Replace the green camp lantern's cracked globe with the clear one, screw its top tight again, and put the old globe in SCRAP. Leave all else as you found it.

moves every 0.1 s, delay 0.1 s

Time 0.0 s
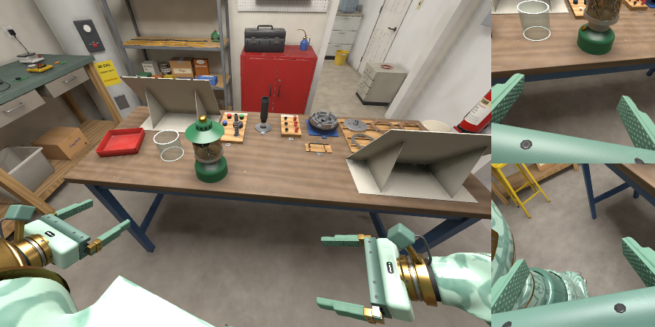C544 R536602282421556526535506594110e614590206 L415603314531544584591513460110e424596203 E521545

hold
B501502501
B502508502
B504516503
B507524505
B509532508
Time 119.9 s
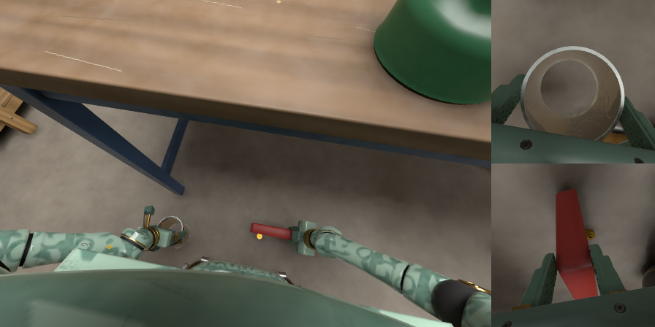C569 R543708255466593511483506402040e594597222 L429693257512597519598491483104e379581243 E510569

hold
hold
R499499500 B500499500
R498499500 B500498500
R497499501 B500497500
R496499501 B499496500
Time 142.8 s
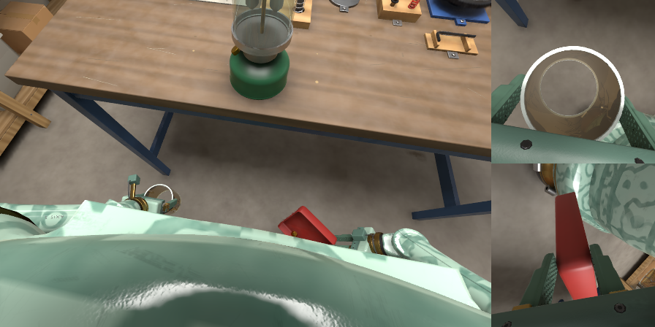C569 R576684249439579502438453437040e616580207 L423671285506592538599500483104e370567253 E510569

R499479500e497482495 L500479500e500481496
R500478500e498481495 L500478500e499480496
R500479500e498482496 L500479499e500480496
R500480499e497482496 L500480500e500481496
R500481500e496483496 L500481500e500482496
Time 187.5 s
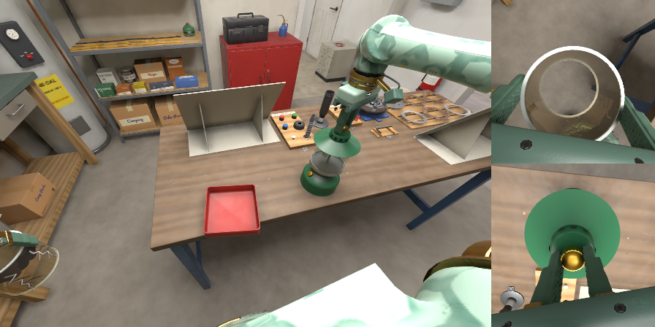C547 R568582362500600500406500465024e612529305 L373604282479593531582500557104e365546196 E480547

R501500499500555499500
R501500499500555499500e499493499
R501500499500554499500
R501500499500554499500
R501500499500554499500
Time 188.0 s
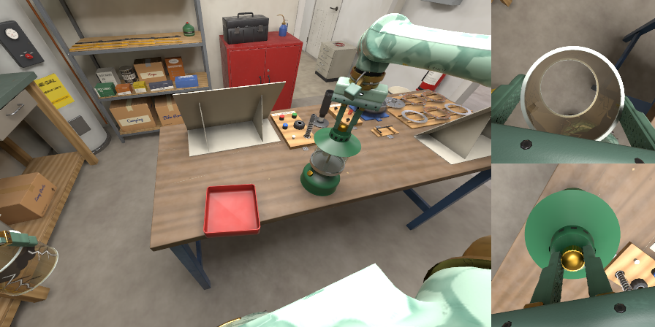C547 R568581362500600500422500563024e612526304 L373604282479593531582500557104e365545196 E480547

R501500499500555500500
R500500499500555500500e497491501
R500500499500552500500
R500500499500532500500
hold
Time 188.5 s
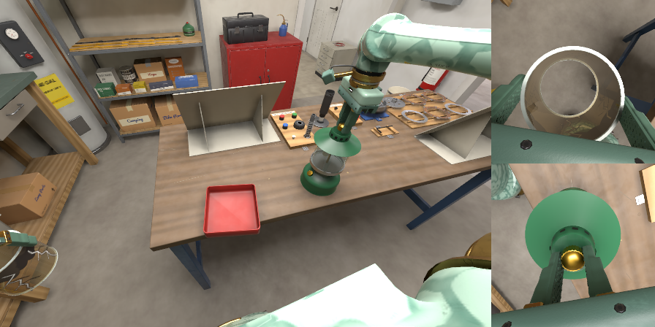C547 R568581362500600500500500600024e612523304 L373604282479593531582500557104e365545196 E480547

R500500499500502500500
hold
hold
R500500499500499500512
hold
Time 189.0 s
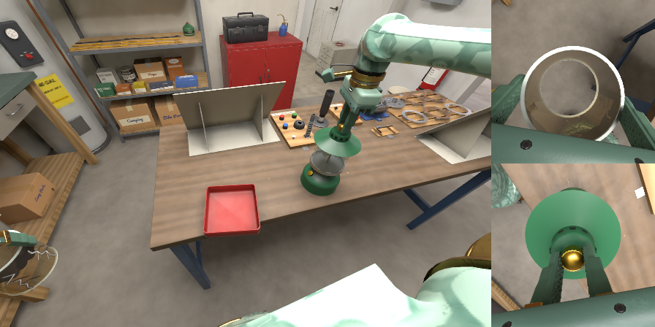C547 R568581362500600500502500600030e612523304 L373604282479593531582500557104e365545196 E480547

hold
hold
R501499500500497500500
R501499500500477500500
R500500500500456500500
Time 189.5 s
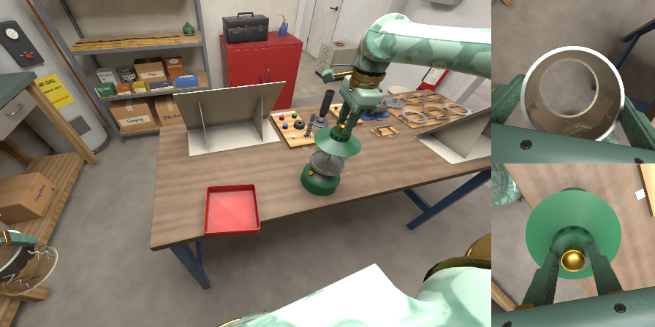C547 R568581362500600500487500599036e612523304 L373604282479593531582500557104e365545196 E480547

R500500500500447500500
R500499500499446500500
R501499499499445500500
R500500499500445501500
R500500500500445501500
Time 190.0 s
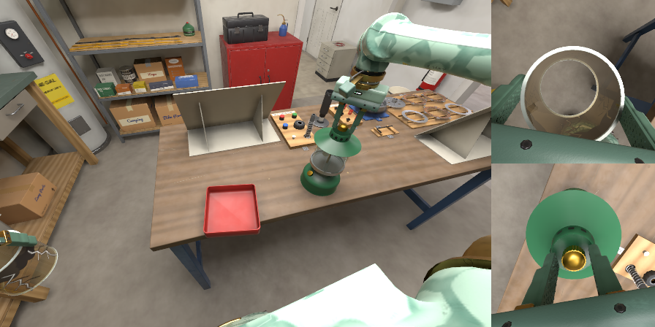C547 R568581362500600500408500540036e612527304 L373604282479593531582500557104e365545196 E480547

R500500500500445500500e500501500
R501500500500445500500
R500499499500446500500
R501500499500446500500
R500500500500445500500
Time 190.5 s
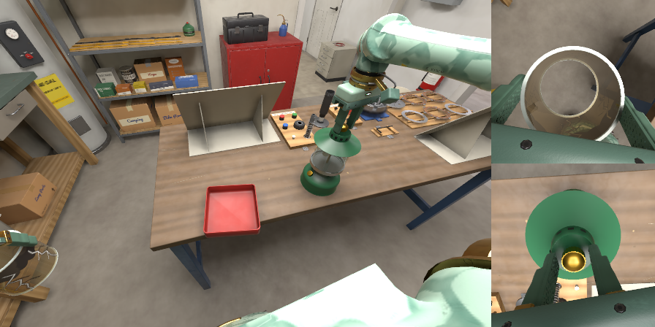C547 R568582362500600500425500433036e612529305 L373604282479593531582500557104e365545196 E480547

R500500500500445500500
R500499500500445500500
R501500499499445500500
R501500499499446500500
R500500500500446501500
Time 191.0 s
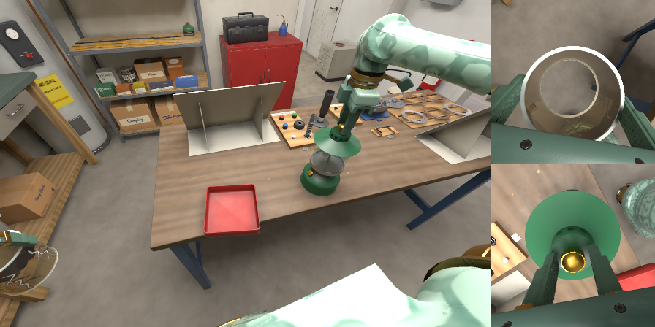C547 R568582362500600500510499401036e612532305 L373604282479593531582500557104e365545196 E480547

R500499500500446501500e501501500
R500499499500445500500
R500499499500445500500
R500500500500445501500
R500500500500445501500
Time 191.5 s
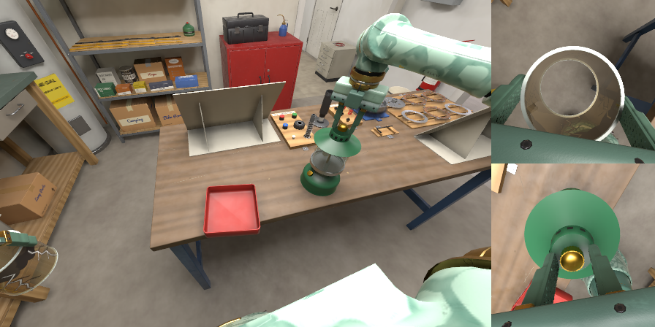C547 R568581362500600500591500459036e612534305 L373604282479593531582500557104e365545196 E480547

R501500500500446500500
R501500499500449500500
R500500499500468501500
R500500500500489500500
R500499500
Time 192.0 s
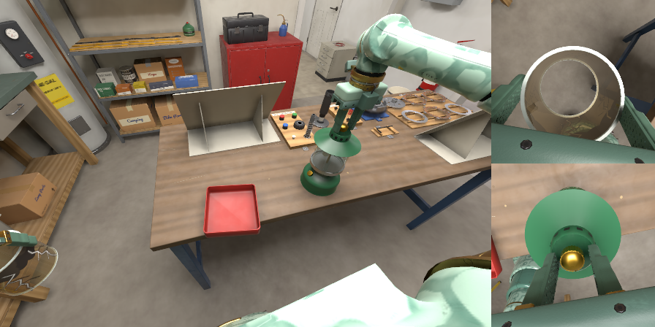C547 R568582362500600500596500527036e612536305 L373604282479593531582500557104e365545196 E480547

R500499500500500500478
hold
hold
hold
R501500499500504500500
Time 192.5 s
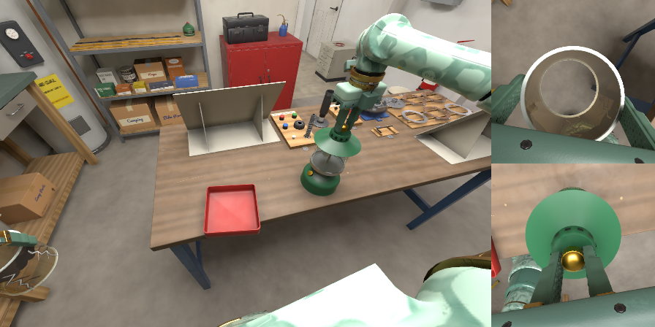C547 R568581362500600500596500527025e612536306 L373604282479593531582500557104e365545196 E480547

R501500499500523500500e502495498
R501500499500544500500
R501500499500553500500
R501500499500555499500
R501500499500556499500
